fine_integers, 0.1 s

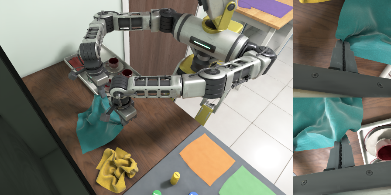R 487 -229 121, 0 13 -99, -23 -96 -13, 2. L 514 -79 88, -3 1 -100, -18 -98 0, 2. Base. Camera 813 236 750, -53 -38 -76, -63 78 5
48741,-22865,12073,-29888,3542,214,222,51401,-7879,8769,-31250,2849,533,205,0,0,0

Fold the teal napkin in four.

48532,-22552,13078,-30527,2962,796,529,51168,-6870,11385,-31261,2584,942,0,-18,-4,-1
